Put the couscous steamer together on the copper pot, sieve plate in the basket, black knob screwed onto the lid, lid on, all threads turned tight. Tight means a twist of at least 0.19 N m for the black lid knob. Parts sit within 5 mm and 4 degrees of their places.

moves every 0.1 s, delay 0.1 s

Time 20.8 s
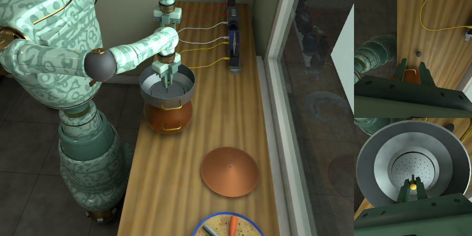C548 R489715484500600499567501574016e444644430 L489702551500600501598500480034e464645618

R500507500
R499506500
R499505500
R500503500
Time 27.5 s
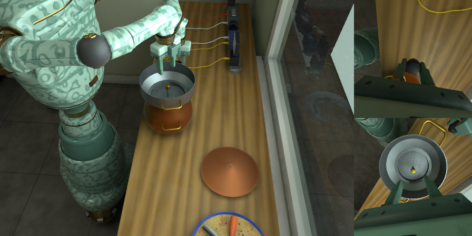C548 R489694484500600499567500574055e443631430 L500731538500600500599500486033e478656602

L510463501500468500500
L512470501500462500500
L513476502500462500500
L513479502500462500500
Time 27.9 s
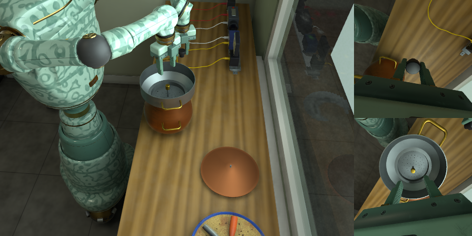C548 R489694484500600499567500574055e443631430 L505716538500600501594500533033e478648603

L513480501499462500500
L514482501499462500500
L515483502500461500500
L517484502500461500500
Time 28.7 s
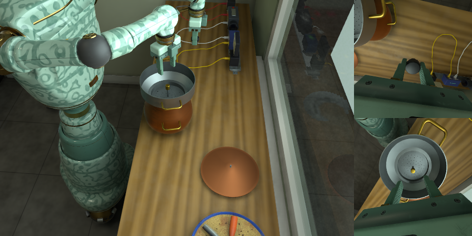C548 R489694484500600499567500574055e443631430 L520701540499600500506500600033e479638600

L519483502500468499500
L517485502500476499500
L511490502500486500500
L506494501500494500500
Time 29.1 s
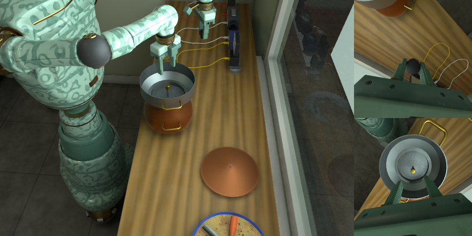C548 R489694484500600499567500574055e443631430 L528694541500600500464500593033e481633597

hold
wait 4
L499500500
L499500500500499500500
hold
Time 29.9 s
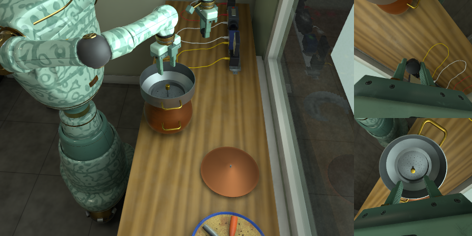C548 R489694484500600499567500574055e443631430 L529693541500600500461500592033e481633596

hold
hold
B502496500
B504490500
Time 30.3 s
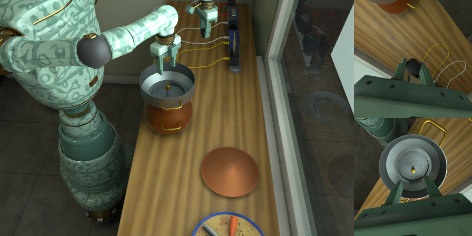C548 R489694484500600499567500574055e443631430 L529694541500600500461500592033e481633596

B507484500
B510477500
B513470500
B515464501
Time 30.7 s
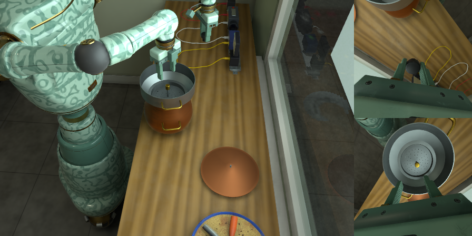C548 R490694475500600499567501574055e443631422 L529694533500600500461500592033e481633588

L499499498 B517459501
B520454500
B521450500
B523447501
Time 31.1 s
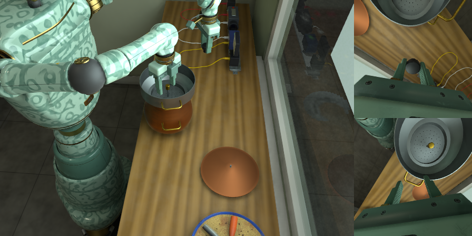C548 R490694455500600499567500574055e443631403 L529693512500600500461500592033e481633569

B524443501
B525441500
B526440500
B526439501
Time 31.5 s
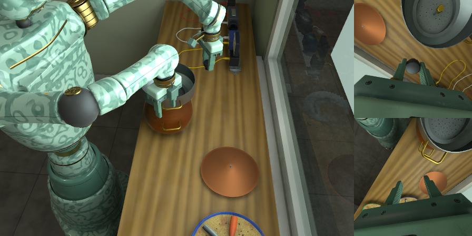C548 R490694427500600499567500574055e444631376 L529693484500600500460500592033e482633542

B526439501
B525440500
R499499501 B525441500
B524444501
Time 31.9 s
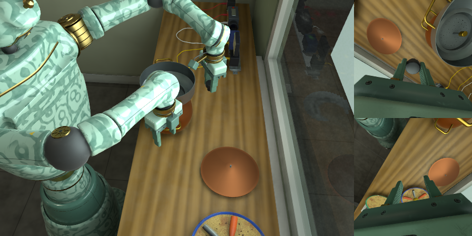C548 R491694398500600499567500574055e444631347 L529694455500600500460500592033e482633513

B523447501
B520451500
B519455500
B517461500
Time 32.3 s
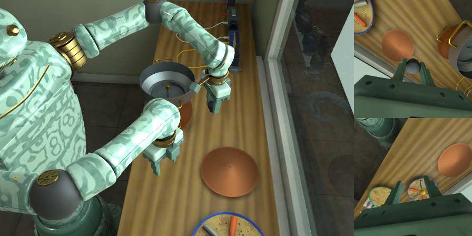C548 R491694373500600500567500574055e445631321 L530694431500600500460500592033e482633488

B514466500
B512472500
B509479501
B506485500
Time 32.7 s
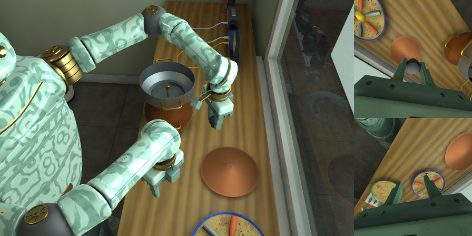C548 R491694358500600500567500574055e445631305 L530693415500600500460500592033e482633471

B504491500
hold
hold
hold
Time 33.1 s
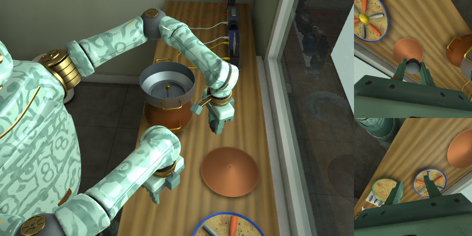C548 R491694354500600500567500574055e445631300 L530693412500600500460500592033e482633466

hold
hold
hold
hold
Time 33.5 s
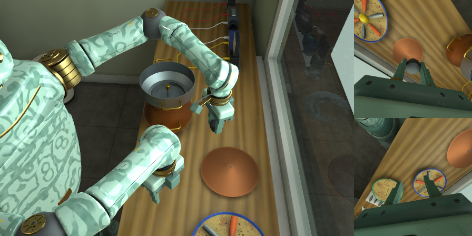C548 R491694355500600499567500574055e445631300 L530693412500600500460500592033e482633466

hold
L501504500500498500500
L504511501500494500500
L509521502500487500500
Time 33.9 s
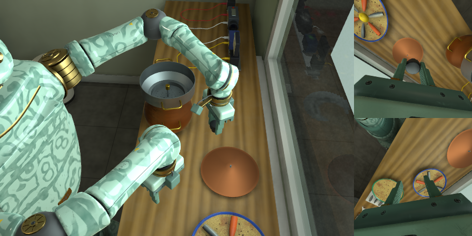C548 R491694355500600499567500574055e445631300 L530695412499600500458500591033e482633466

L512530502500480500500
L514536503500473499500
L515537503499468499500
L515536503499465499500
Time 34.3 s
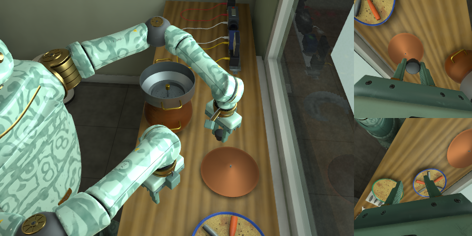C548 R491694355500600499567500574055e445631300 L536709413499600500430499571033e485637463

L514535503500465499500
L514535503500465499500
L514535502500465499500
L515536502500466499500
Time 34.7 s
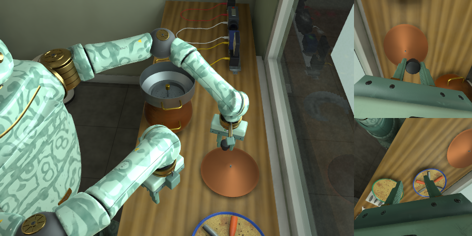C548 R491694355500600499567500574055e445631300 L542725415499600500403499526033e488644457

L516537503499466499500
L515536503499471499500
L512533503500478499500
L508525502500486499500
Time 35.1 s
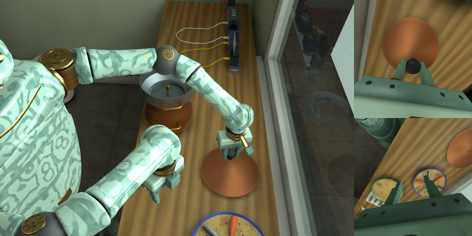C548 R491694355500600499567500574055e445631300 L549741416500600500402500480033e491653448

L504515500500494499500
L501506500500498500500
hold
hold
